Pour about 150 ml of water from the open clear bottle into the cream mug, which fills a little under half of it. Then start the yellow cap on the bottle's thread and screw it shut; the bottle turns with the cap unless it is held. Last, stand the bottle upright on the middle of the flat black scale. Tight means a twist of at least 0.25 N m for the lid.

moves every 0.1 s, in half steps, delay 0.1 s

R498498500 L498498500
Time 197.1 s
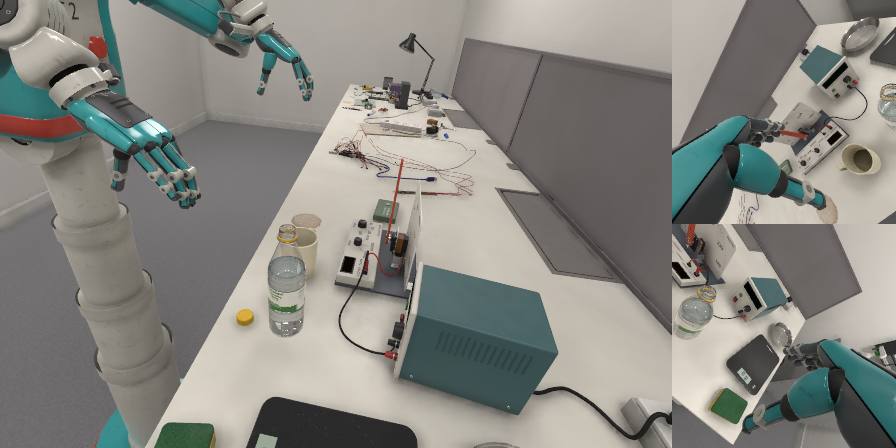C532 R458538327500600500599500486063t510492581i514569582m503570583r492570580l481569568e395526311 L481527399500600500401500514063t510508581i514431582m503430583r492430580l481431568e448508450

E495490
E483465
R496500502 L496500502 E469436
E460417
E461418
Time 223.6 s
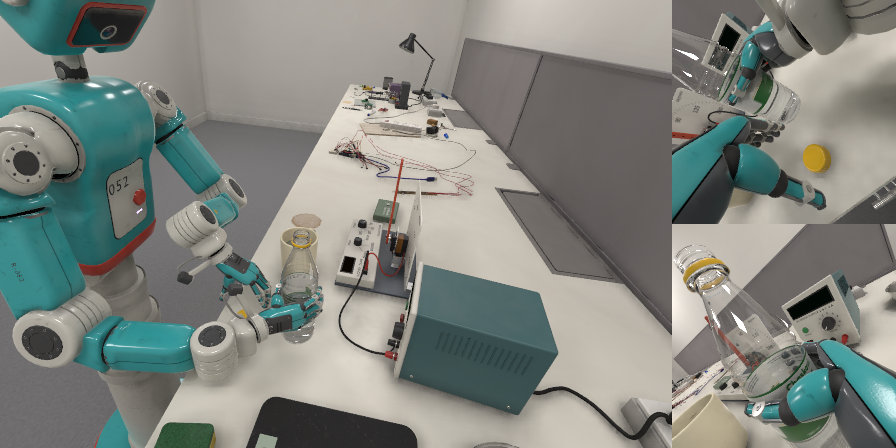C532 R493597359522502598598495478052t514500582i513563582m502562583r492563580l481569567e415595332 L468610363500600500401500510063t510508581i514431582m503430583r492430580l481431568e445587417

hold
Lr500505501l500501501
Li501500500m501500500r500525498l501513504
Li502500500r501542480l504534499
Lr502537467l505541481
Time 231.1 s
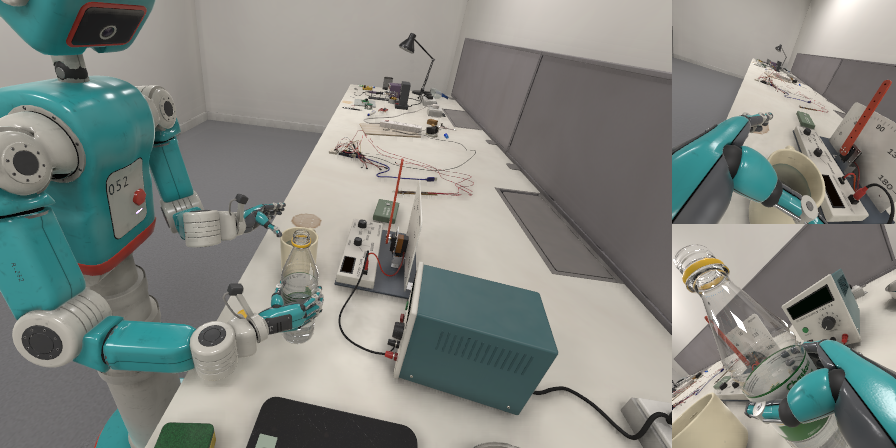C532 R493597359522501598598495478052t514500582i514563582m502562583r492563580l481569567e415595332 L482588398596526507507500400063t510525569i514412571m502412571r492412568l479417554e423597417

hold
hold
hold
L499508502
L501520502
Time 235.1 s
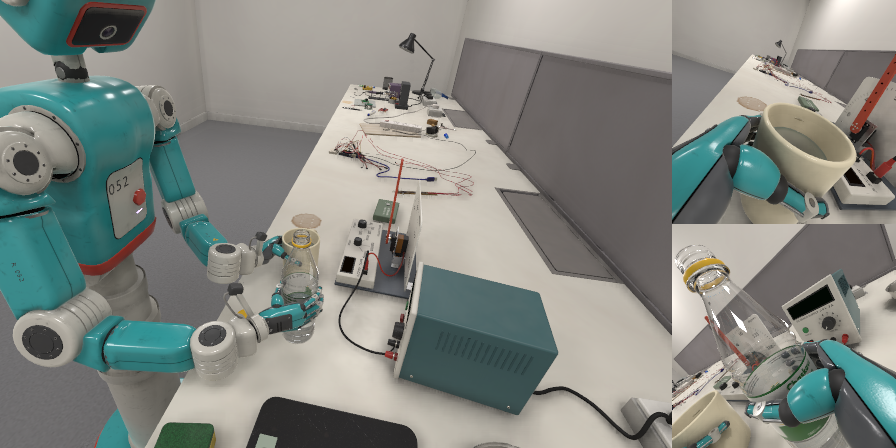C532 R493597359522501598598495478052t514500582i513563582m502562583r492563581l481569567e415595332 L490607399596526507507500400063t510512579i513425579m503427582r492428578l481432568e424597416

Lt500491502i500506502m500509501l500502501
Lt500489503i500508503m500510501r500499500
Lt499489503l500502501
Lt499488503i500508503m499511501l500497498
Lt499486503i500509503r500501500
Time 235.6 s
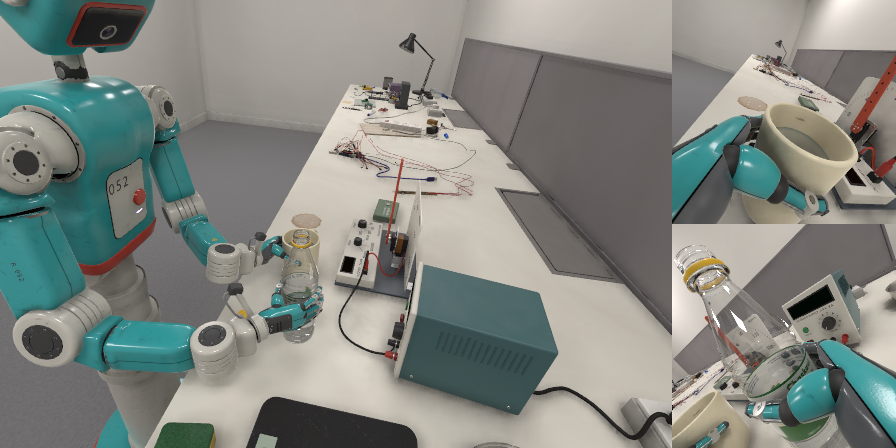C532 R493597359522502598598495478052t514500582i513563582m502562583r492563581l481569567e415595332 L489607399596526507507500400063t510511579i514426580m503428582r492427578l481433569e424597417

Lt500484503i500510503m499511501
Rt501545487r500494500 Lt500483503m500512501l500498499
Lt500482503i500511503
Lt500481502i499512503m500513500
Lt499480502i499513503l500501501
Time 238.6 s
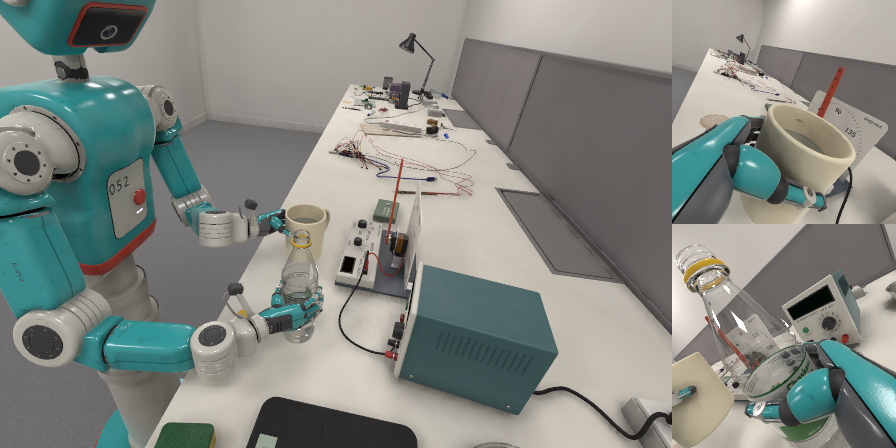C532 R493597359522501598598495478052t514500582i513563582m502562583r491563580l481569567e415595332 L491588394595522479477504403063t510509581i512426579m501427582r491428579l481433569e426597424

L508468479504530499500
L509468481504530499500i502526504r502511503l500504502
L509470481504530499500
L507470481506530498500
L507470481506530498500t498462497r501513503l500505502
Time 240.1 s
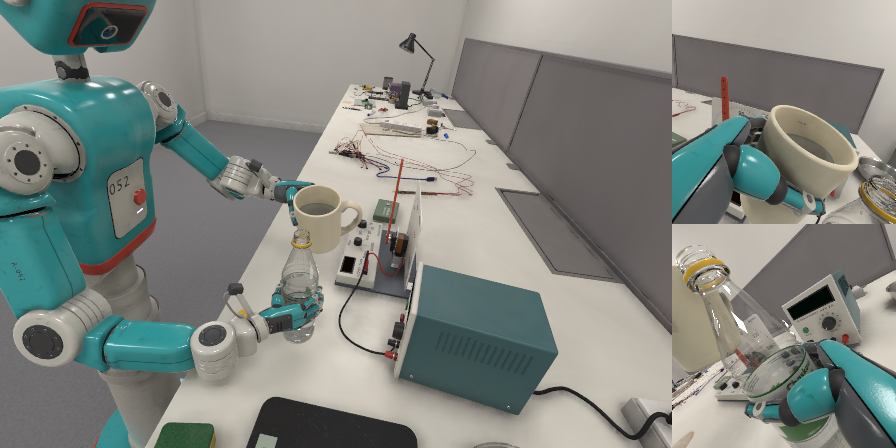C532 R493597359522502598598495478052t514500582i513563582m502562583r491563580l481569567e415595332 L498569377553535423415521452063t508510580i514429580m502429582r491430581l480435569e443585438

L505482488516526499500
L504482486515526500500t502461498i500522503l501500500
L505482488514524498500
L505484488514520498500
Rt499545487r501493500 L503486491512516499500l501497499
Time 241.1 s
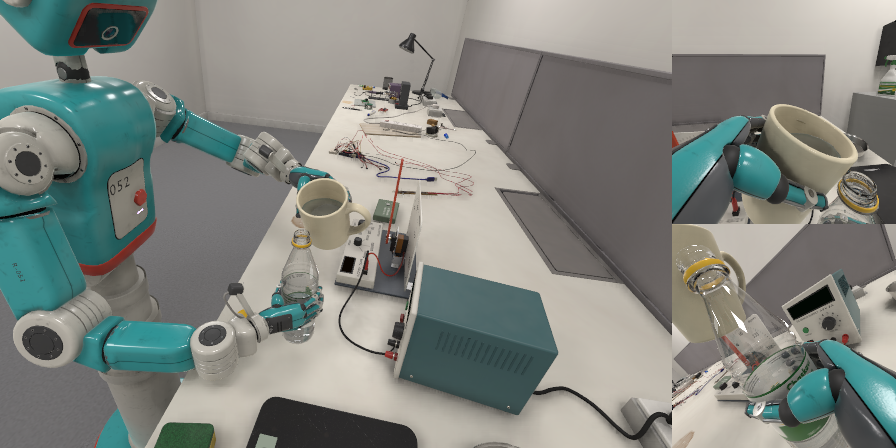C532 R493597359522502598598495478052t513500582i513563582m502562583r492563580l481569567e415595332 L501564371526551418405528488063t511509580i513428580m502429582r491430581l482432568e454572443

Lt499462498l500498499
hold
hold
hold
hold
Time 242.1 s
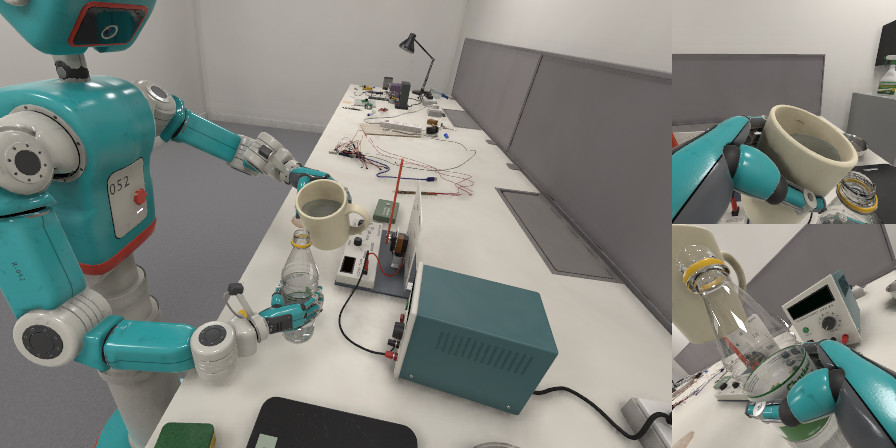C532 R493597359522502598598495478052t513500582i513563582m502562583r492563580l481569567e415595332 L500564371526551418405528487063t509510580i513428580m502429582r491430581l482431567e454572443

hold
hold
hold
hold
hold
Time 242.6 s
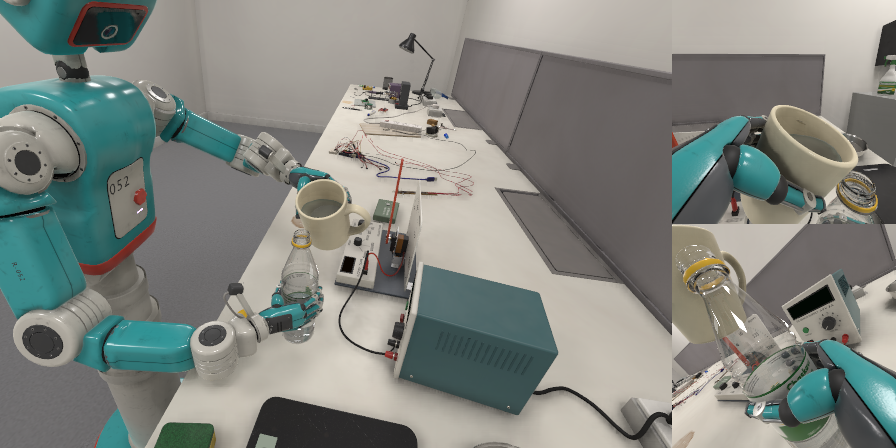C532 R493597359522502598598495478052t513500582i513563582m502562583r492563580l481569567e415595332 L500564371526551418405528487063t509509580i513428580m502429582r491430581l482431567e454572443

hold
hold
hold
hold
hold
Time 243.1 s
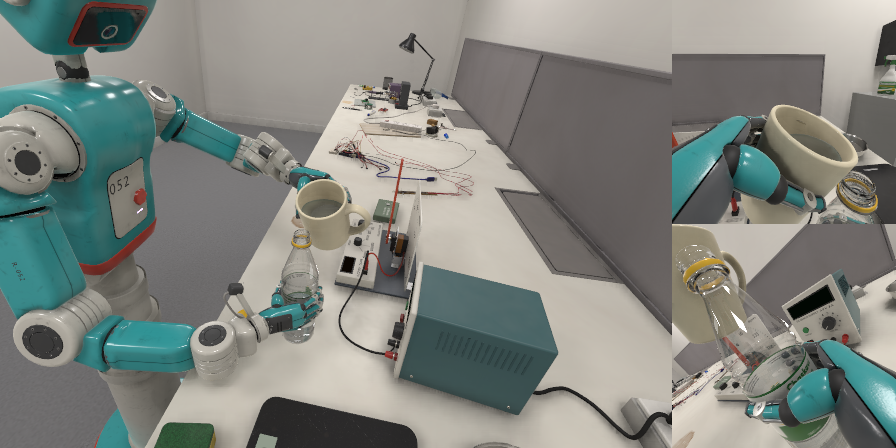C532 R493597359522502598598495478052t513500582i513563582m502562583r492563580l481569567e415595332 L500564371526551418405528487063t509510580i513429580m502429582r491430581l482431567e454572443

hold
hold
hold
hold
hold
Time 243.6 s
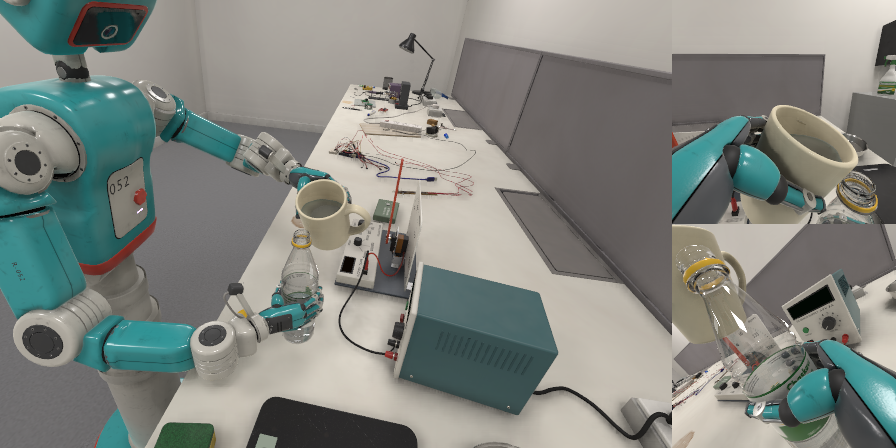C532 R493597359522502598598495478052t513500582i513563582m502562583r492563580l481569567e415595332 L500564371526551418405528487063t509509580i513428580m502429582r491430581l482431567e454572443

hold
hold
hold
hold
hold
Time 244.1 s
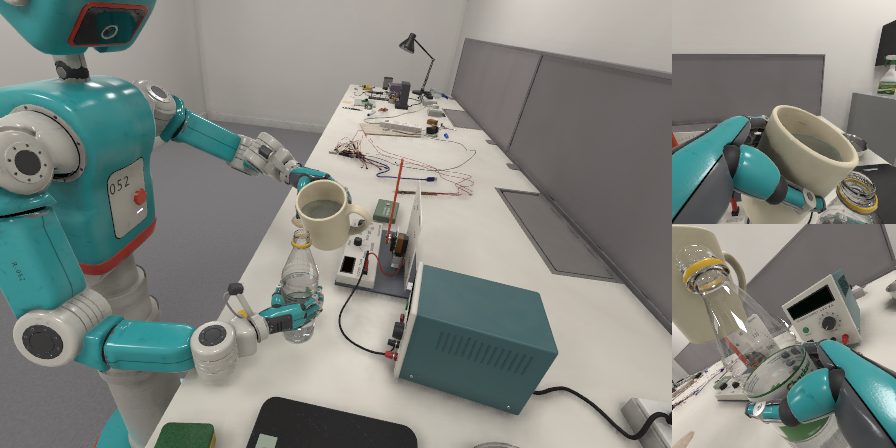C532 R493597359522502598598495478052t513500582i513563582m502562583r492563580l481569567e415595332 L500564371526551418405528487063t509509580i513429580m502429583r491430581l482431567e454572443

hold
hold
hold
hold
hold
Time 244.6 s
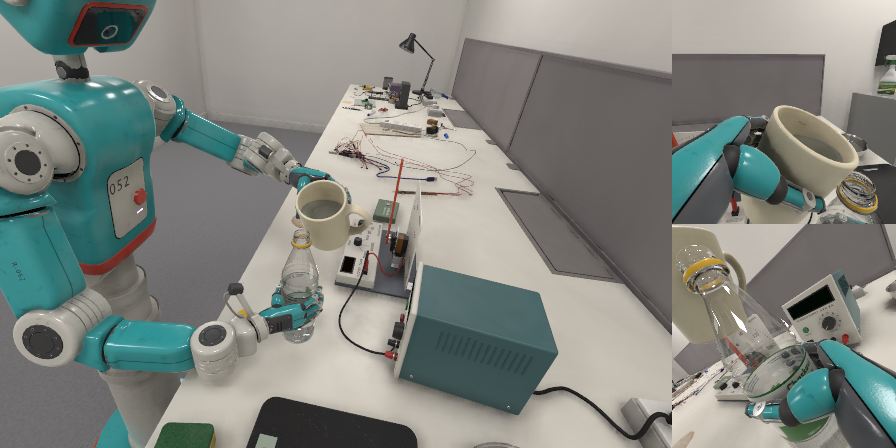C532 R493597359522502598598495478052t513500582i513563582m502562583r492563580l481569567e415595332 L500564371526551418405528487063t509509580i513429580m502429582r491430581l482431567e454572443

hold
hold
hold
hold
hold
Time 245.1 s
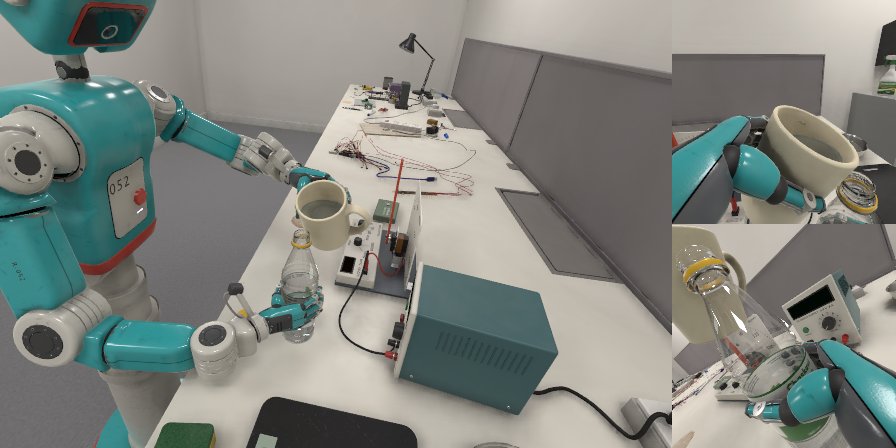C532 R493597359522502598598495478052t513500582i513563582m502562583r492563580l481569567e415595332 L500564371526551418405528487063t509509580i513429581m502429583r491430581l482431567e454572443

hold
hold
hold
hold
hold
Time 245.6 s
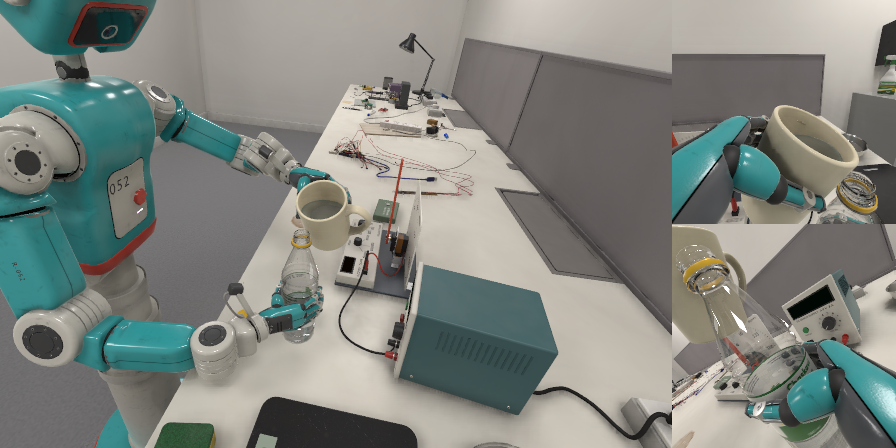C532 R493597359522502598598495478052t513500582i513563582m502562583r492563580l481569567e415595332 L500564371526551418405528487063t509509581i513429580m502429582r491430581l482431567e454572443

hold
hold
hold
hold
Lt502462498
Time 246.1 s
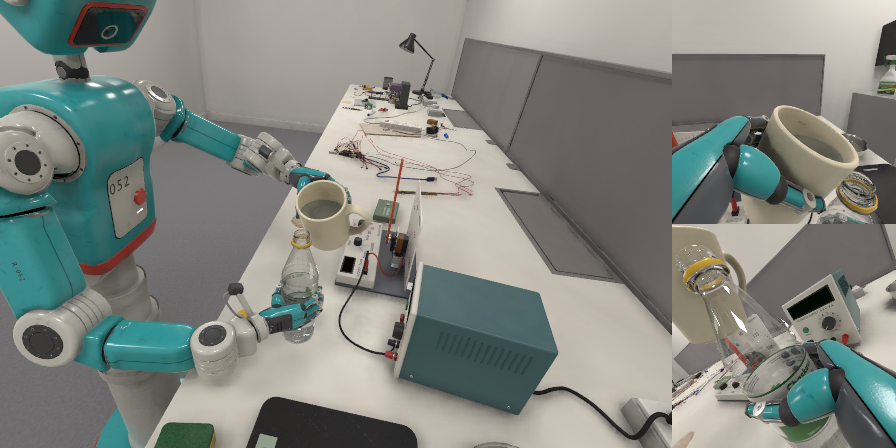C532 R493597359522502598598495478052t513500582i513563582m502562583r492563580l481569567e415595332 L500564371526551418405528487063t509509580i513429581m502429582r491430581l482431567e454572443

hold
hold
hold
hold
hold
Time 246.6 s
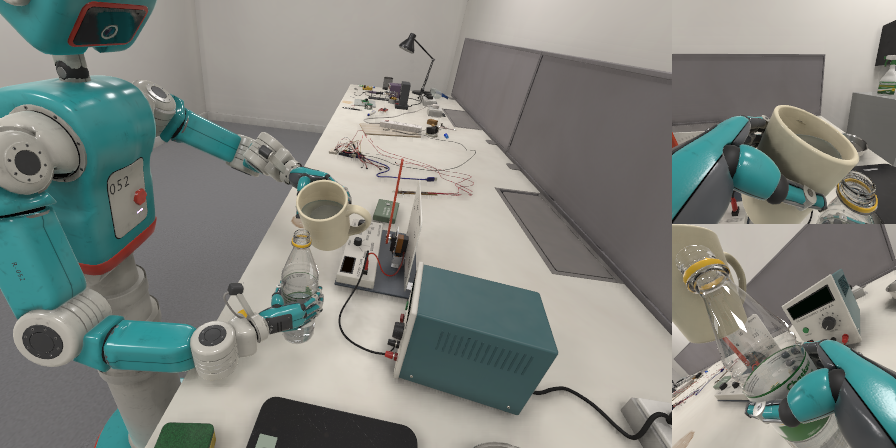C532 R493597359522502598598495478052t513500582i513563582m502562583r492563580l481569567e415595332 L500564371526551418405528487063t510509581i513428580m502429582r491430581l482431567e454572443

hold
hold
hold
hold
hold
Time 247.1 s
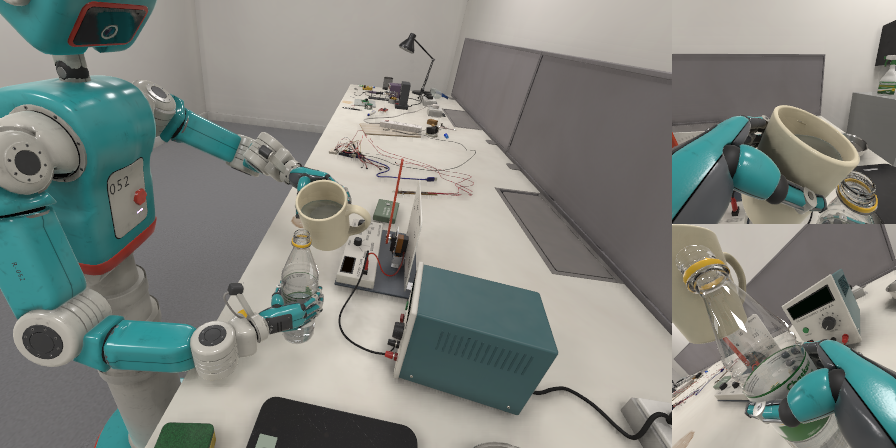C532 R493597359522502598598495478052t513500582i513563582m502562583r492563580l481569567e415595332 L500564371526551418405528487063t510509580i513429581m502429583r491431581l482431567e454572443

hold
hold
hold
hold
Lt499462497m502519499
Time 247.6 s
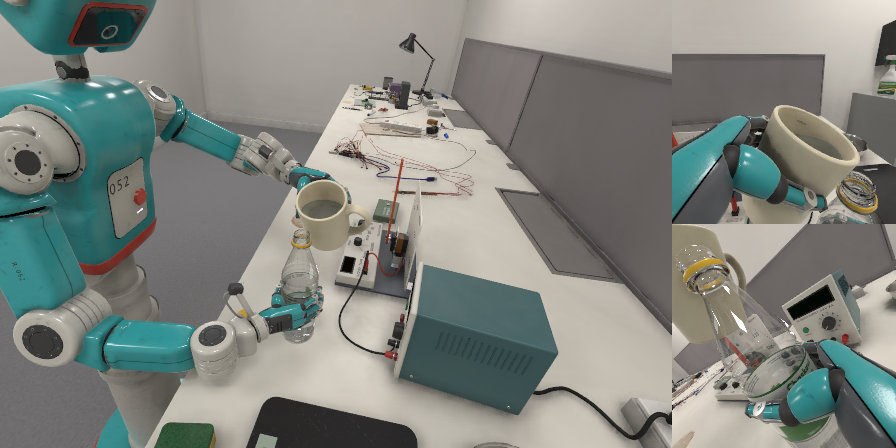C532 R493597359522502598598495478052t513500582i513563582m502562583r492563580l481569567e415595332 L500564371526551418405528487063t510509580i513429581m502429583r491431581l482431567e454572443

hold
hold
hold
hold
hold
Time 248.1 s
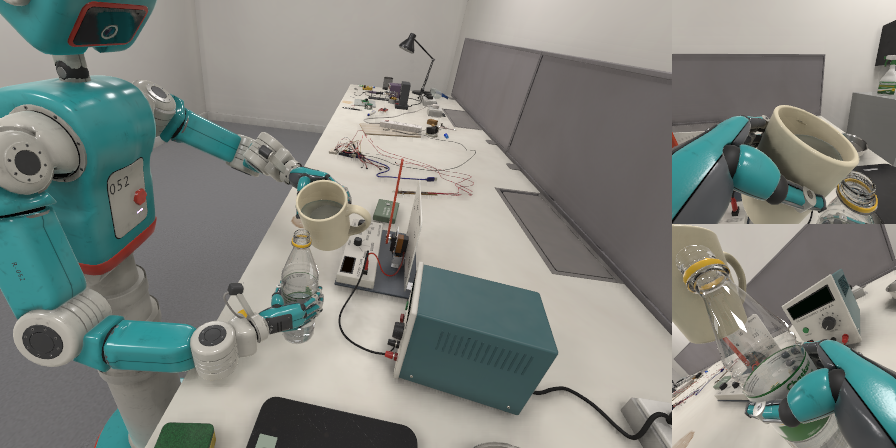C532 R493597359522502598598495478052t513500582i513563582m502562583r492563580l481569567e415595332 L500564371526551418405528487063t509509581i513429580m502429582r491430581l482431567e454572443

hold
hold
hold
hold
hold
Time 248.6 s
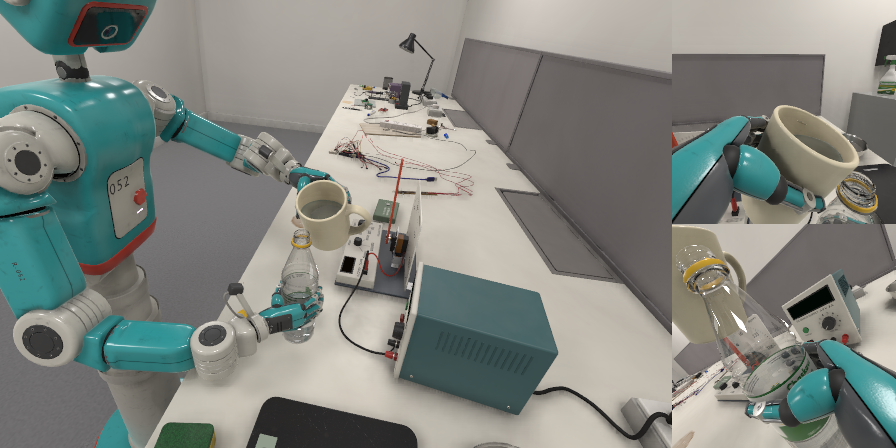C532 R493597359522502598598495478052t513500582i513563582m502562583r492563580l481569567e415595332 L500564371526551418405528487063t509509580i513429580m502429582r491430581l482431567e454572443

hold
hold
hold
hold
hold
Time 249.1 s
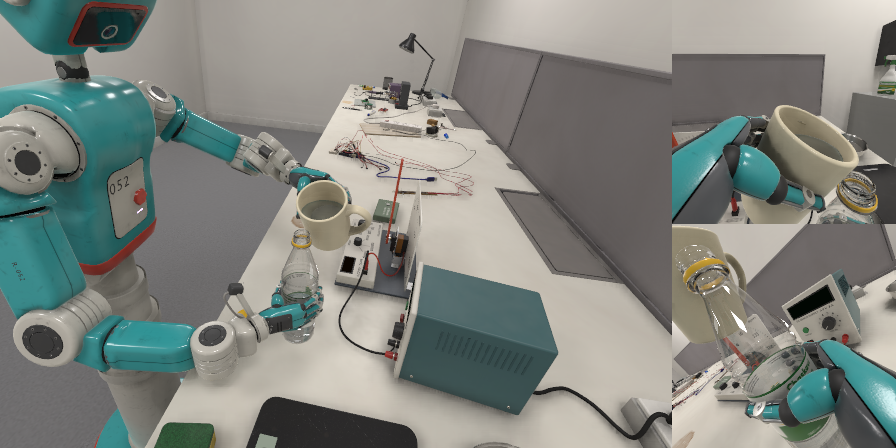C532 R493597359522502598598495478052t513500582i513563582m502562583r492563580l481569567e415595332 L500564371526551418405528487063t509509581i513428580m502429582r491430581l482431567e454572443

hold
hold
Lt502462498
hold
hold
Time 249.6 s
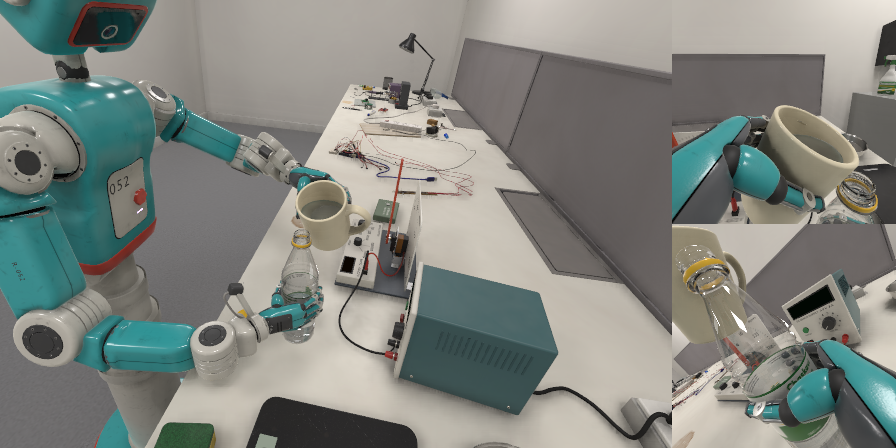C532 R493597359522502598598495478052t513500582i513563582m502562583r492563580l481569567e415595332 L500564371526551418405528487063t509509580i513429581m502429582r491430581l482431567e454572443

hold
hold
hold
hold
hold
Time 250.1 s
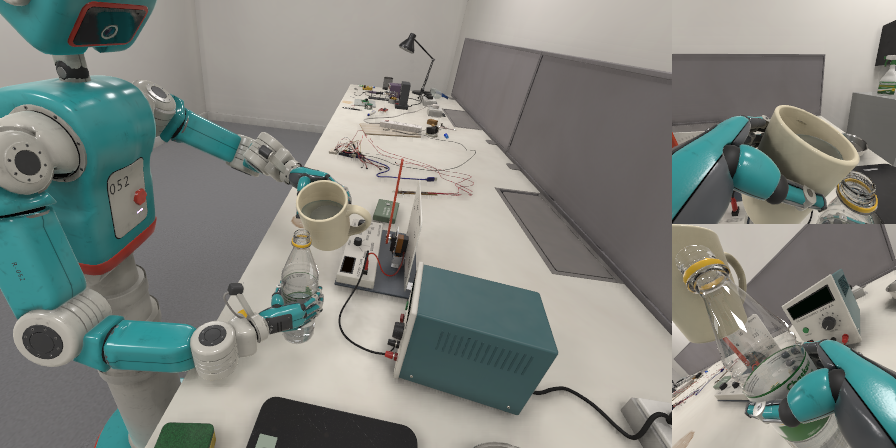C532 R493597359522502598598495478052t513500582i513563582m502562583r492563580l481569567e415595332 L500564371526551418405528487063t510509581i513429581m502429582r491430581l482431567e454572443

hold
hold
hold
hold
hold
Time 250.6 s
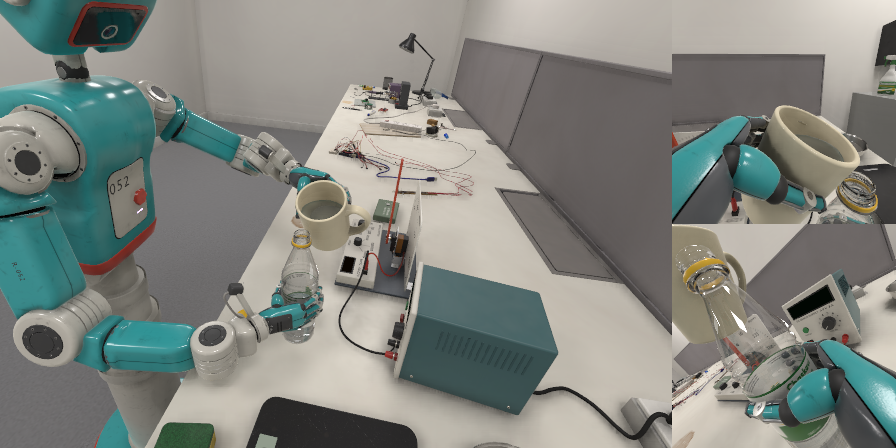C532 R493597359522502598598495478052t513500582i513563582m502562583r492563580l481569567e415595332 L500564371526551418405528487063t509509580i513429581m502430582r491431581l482431567e454572443

hold
hold
hold
hold
hold
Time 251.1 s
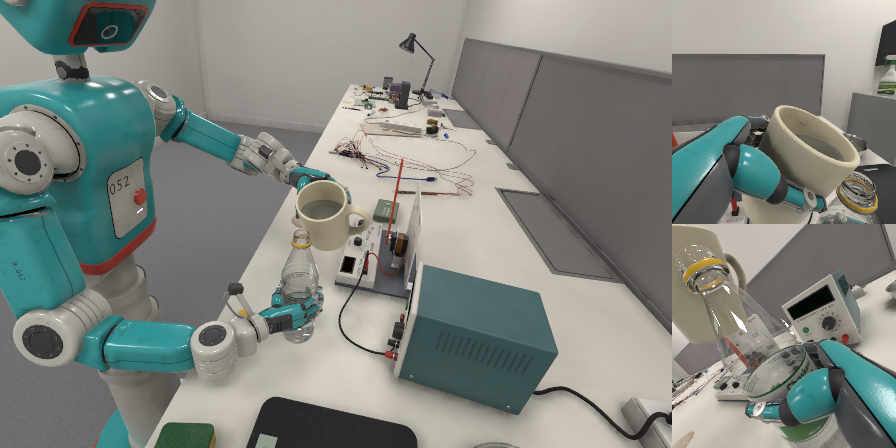C532 R493597359522502598598495478052t513500582i513563582m502562583r492563580l481569567e415595332 L500564371526551418405528487063t510509580i513429581m502430582r491431581l482431567e454572443

hold
hold
hold
hold
hold
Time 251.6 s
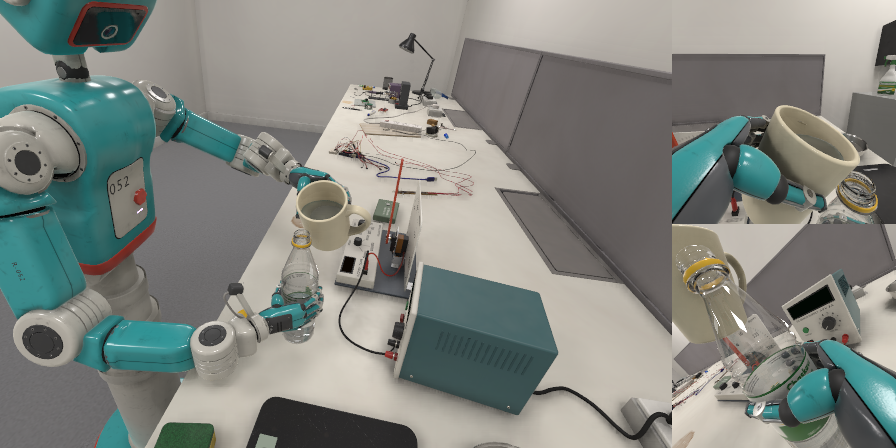C532 R493597359522502598598495478052t513500582i513563582m502562583r492563580l481569567e415595332 L500564371526551418405528487063t510509581i513429581m502430582r491431581l482431567e454572443

hold
hold
hold
hold
hold
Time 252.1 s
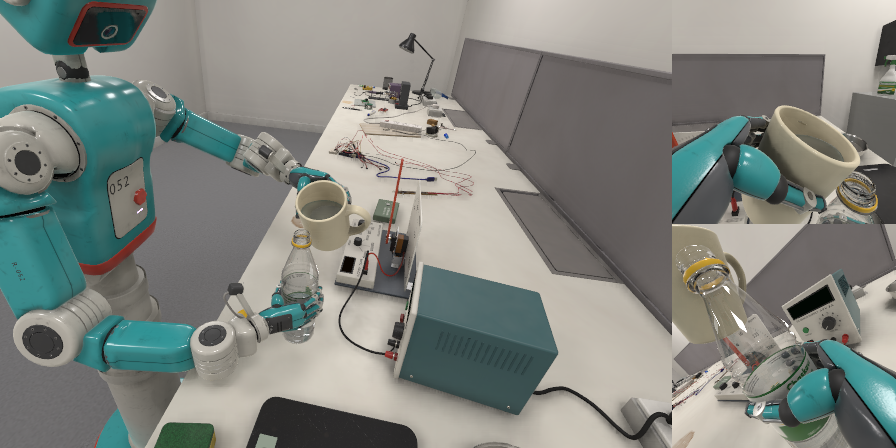C532 R493597359522502598598495478052t513500582i513563582m502562583r492563580l481569567e415595332 L500564371526551418405528487063t509509580i513429581m502430582r491431581l482431567e454572443

Li500520502m500519500r502510502
hold
hold
hold
hold
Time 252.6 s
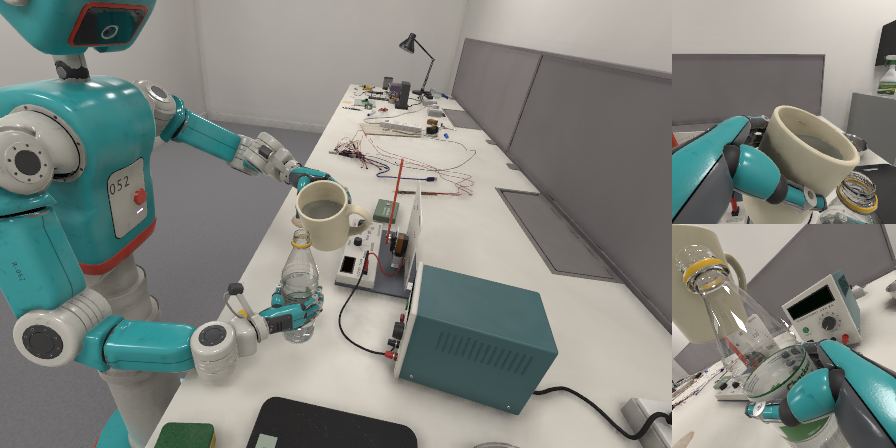C532 R493597359522502598598495478052t513500582i513563582m502562583r492563580l481569567e415595332 L500564371526551418405528487063t510509580i512429580m501430582r491431581l482431567e454572443

hold
hold
hold
hold
hold
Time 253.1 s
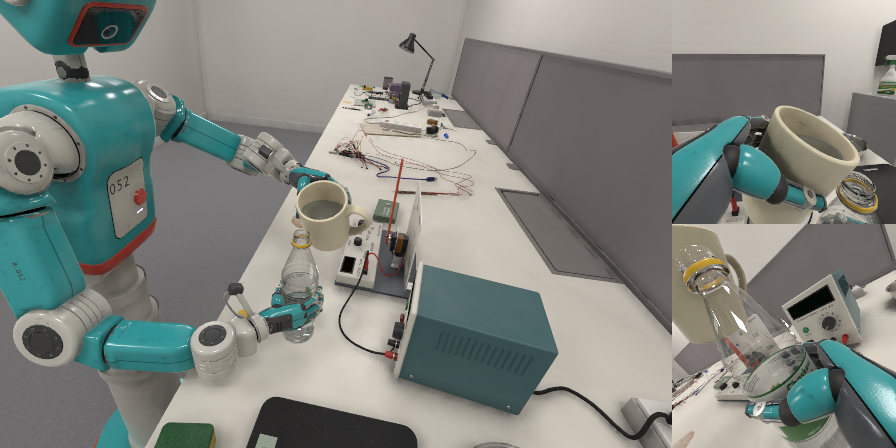C532 R493597359522502598598495478052t513500582i513563582m502562583r492563580l481569567e415595332 L500564371526551418405528487063t510509581i512429580m501430582r491431581l482431567e454572443

hold
hold
Lt499462498i501521503m502520500
hold
hold
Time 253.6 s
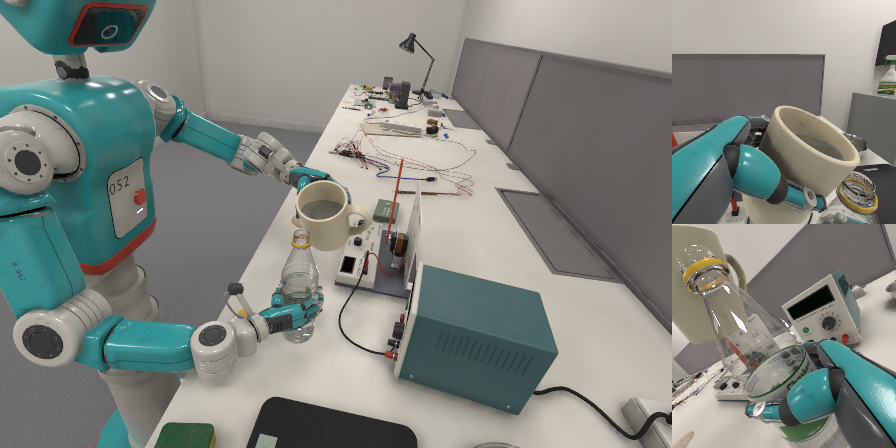C532 R493597359522502598598495478052t513500582i513563582m502562583r492563580l481569567e415595332 L500564371526551418405528487063t510509580i513429580m502430582r491431581l482431567e454572443

hold
hold
hold
hold
hold
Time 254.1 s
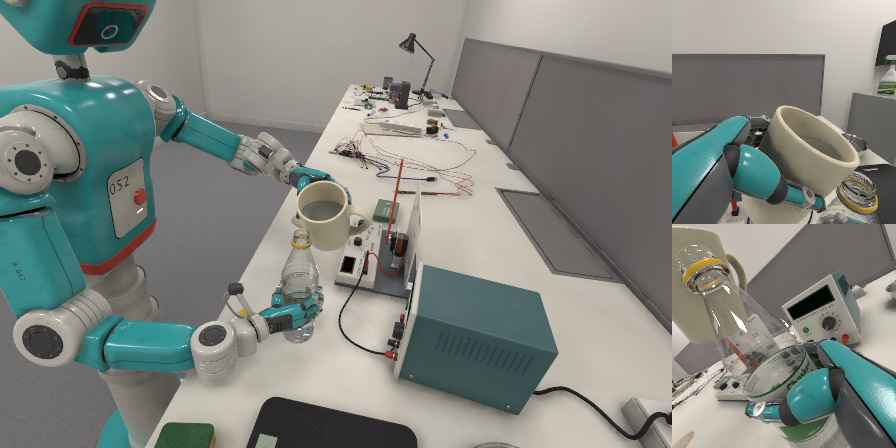C532 R493597359522502598598495478052t513500582i513563582m502562583r492563580l481569567e415595332 L500564371526551418405528487063t509509581i513429581m502430583r492430581l482431567e454572443

hold
L496496501501500498500
L495496504505502496500
L495494504507502494500
L493494506508502491500t503461498i500519502r501510501
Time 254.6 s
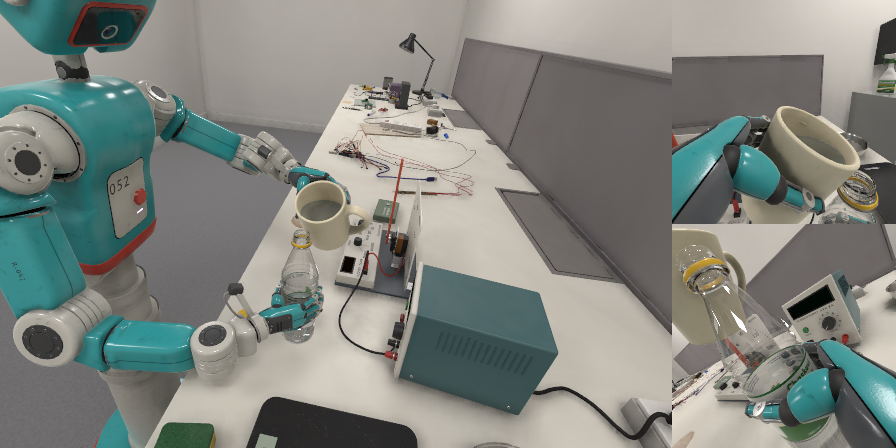C532 R493597359522502598598495478052t513500582i513563582m502562583r492563580l481569567e415595332 L500564371526553419405530489063t508509580i513430581m502430583r492430581l482431567e454571443

L493494506510502491500
L495494504512502490500
L496494501512502490500
L496496501510500493500
L496496501507500496500
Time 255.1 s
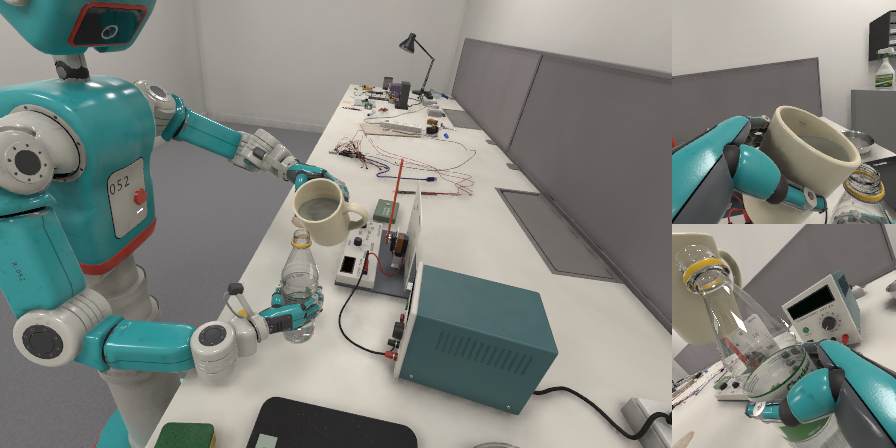C532 R493597359522502598598495478052t513500582i513563582m502562583r492563580l481569567e415595332 L500563372529558424408538493063t510510580i513430581m502430583r492431581l482431567e454570444

L496496501505500496500
hold
hold
Rm501483497r499493501
hold
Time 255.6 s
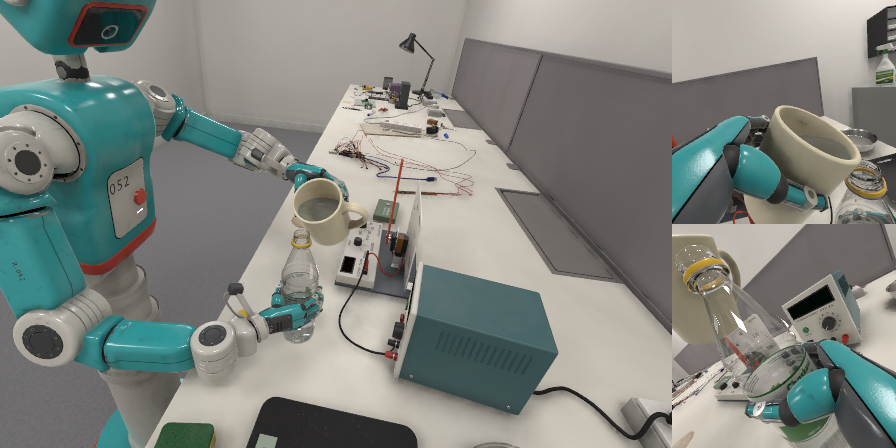C532 R493597359522502598598495478052t513500582i513563582m502562583r492563580l481569567e415595332 L499563372531560426409540495063t511509580i513430581m502430583r492431581l482431567e454569444

L498496501503500497500
L499496498508500493500
Rr500494500 L499496498510500493500
L498496499509500495500
L496496501507500496500
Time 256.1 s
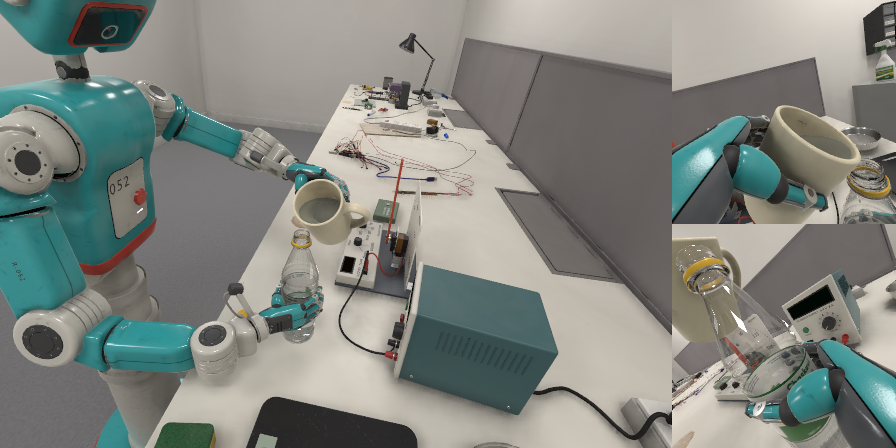C532 R493597359522502598598495478052t513500582i513563582m502562583r491563581l481569567e415595332 L500563372533562429410544497063t511509581i513429581m502430583r492431581l482431567e455569444

L496496501507502496500
L496496501505500496500t498461497i501520502
L496496501503500497500
hold
L498496501
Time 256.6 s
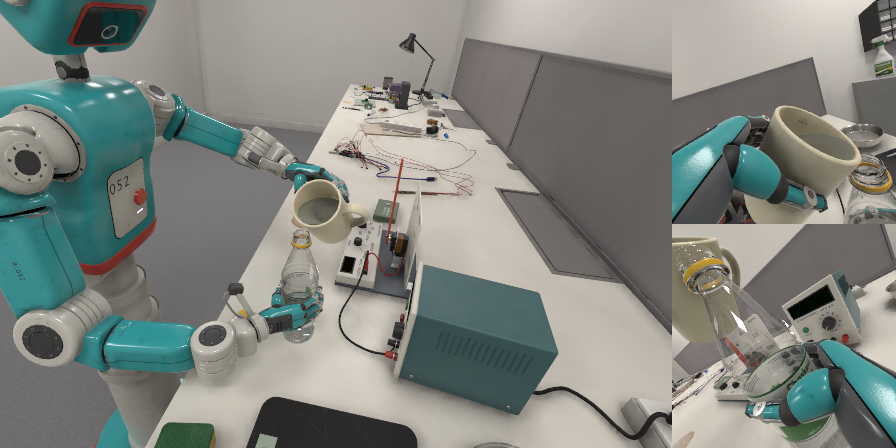C532 R493597359522502598598495478052t513500582i513563582m502562583r491563580l481569567e415595332 L500563372534565432411546499063t510509581i513430581m502430583r492431581l482431567e456568443

hold
hold
Rt501546486m501482497r501494500
hold
hold
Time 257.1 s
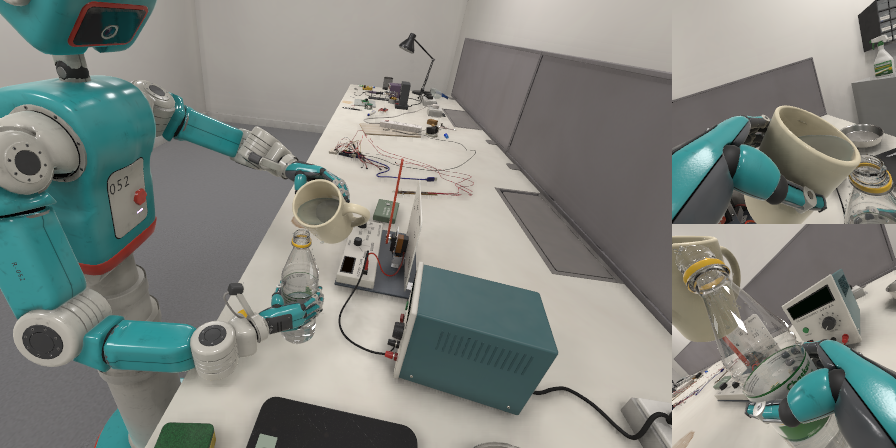C532 R493597359522502598598495478052t514500582i513563582m502562583r491563580l481569567e415595332 L500563372534565432411546499063t510509581i513429580m502430583r492431581l482431567e456568443

hold
hold
hold
hold
hold
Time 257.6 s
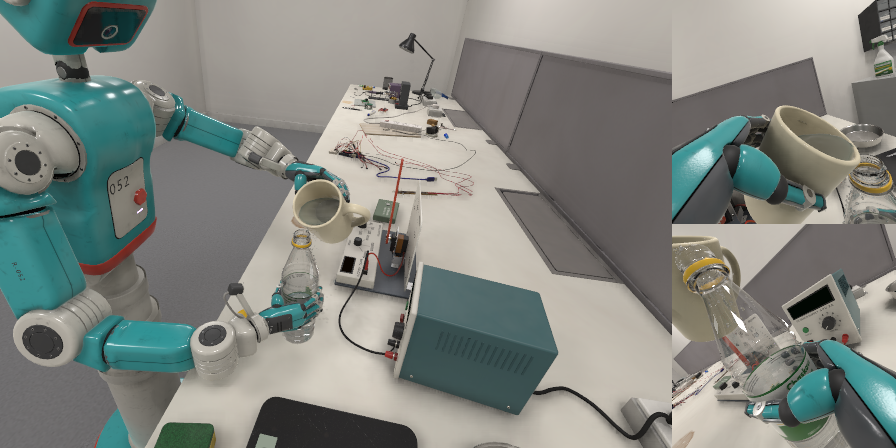C532 R493597359522502598598495478052t514500582i513563582m503562583r492563580l481569567e415595332 L500563372534565432411546499063t510509581i513429580m502430583r492431581l482431567e456568443

L496496501498498501500
L496498501497498503500
L496498501495498504500
L497498503493500504500
hold
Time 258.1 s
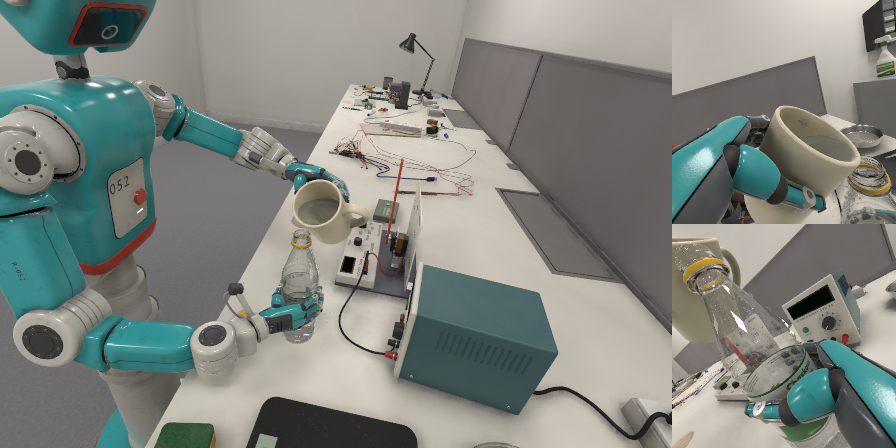C532 R493597359522502598598495478052t514500582i513563582m503562583r492563580l481569567e415595332 L500563372533564430410544497063t509509581i513429580m502430583r492431581l482431567e455568443

hold
hold
hold
hold
hold
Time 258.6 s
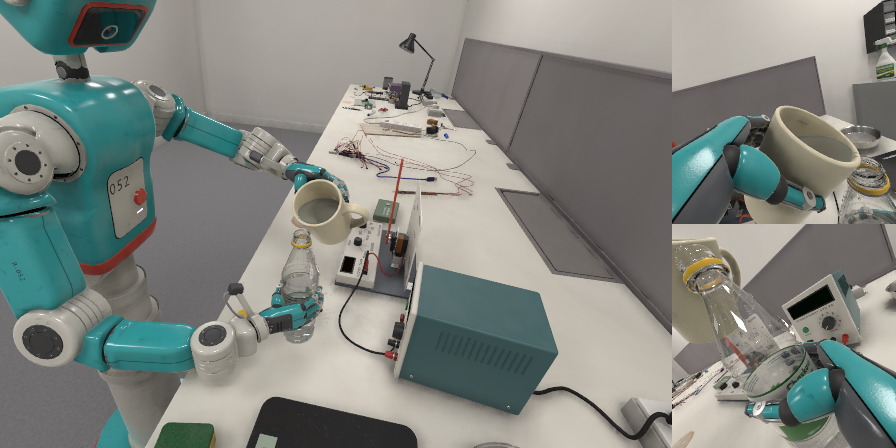C532 R493597359522502598598495478052t514500582i513563582m503562583r492563580l481569567e415595332 L500563372533563429410543497063t509509581i513430580m502430583r492431581l482431567e455569443

hold
hold
hold
hold
hold
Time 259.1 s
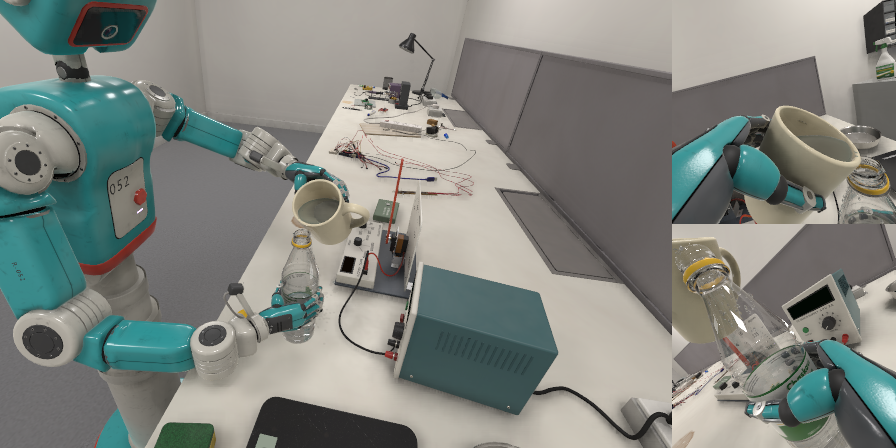C532 R493597359522502598598495478052t514500582i513563582m503562583r492563580l481569567e415595332 L500563372533563429410543497063t509509581i513430580m502430583r492431581l482431567e455569443

hold
Lt502462497
hold
hold
hold
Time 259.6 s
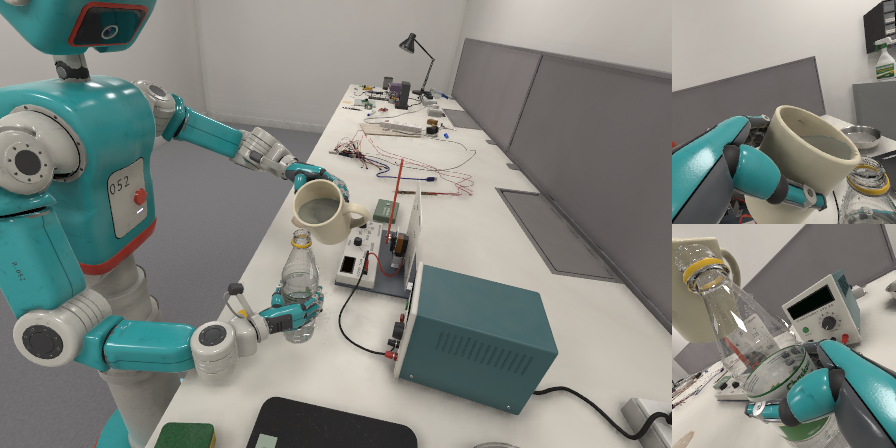C532 R493597359522502598598495478052t514500582i513563582m503562583r492563580l481569567e415595332 L500563372533563429410543497063t511508581i513429580m502430583r492431581l482431567e455569443

hold
hold
hold
hold
hold
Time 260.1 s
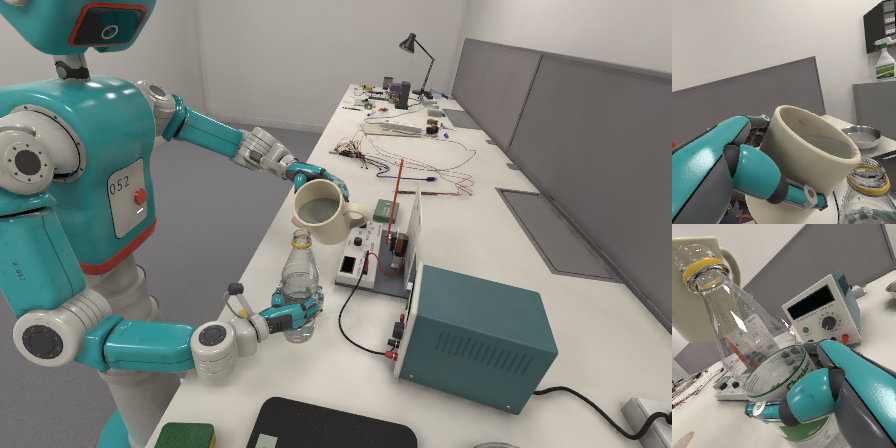C532 R493597359522502598598495478052t514500582i513563582m503562583r492563580l481569567e415595332 L500563372533563429410543497063t511508581i513429580m502430583r492431581l482431567e455569443

hold
Lt498462497i501521503
hold
hold
hold
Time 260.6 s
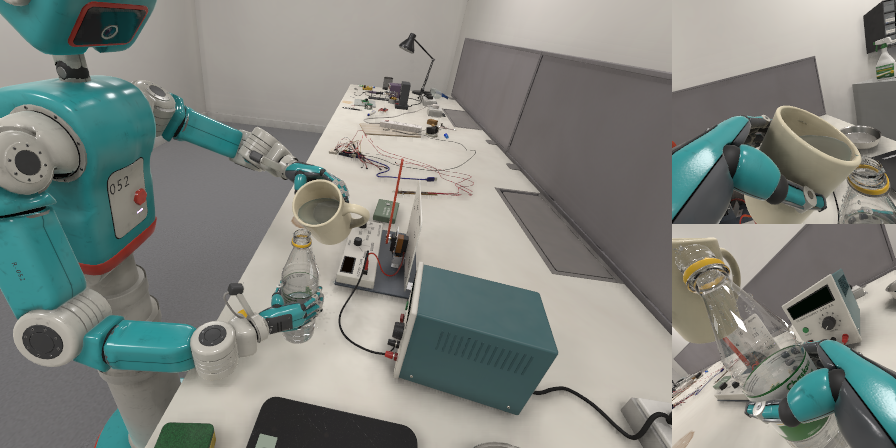C532 R493597359522502598598495478052t514500582i513563582m503562583r492563580l481569567e415595332 L500563372533563429410543497063t510509581i514430581m502430583r492431581l482431567e455569443

hold
hold
hold
hold
hold
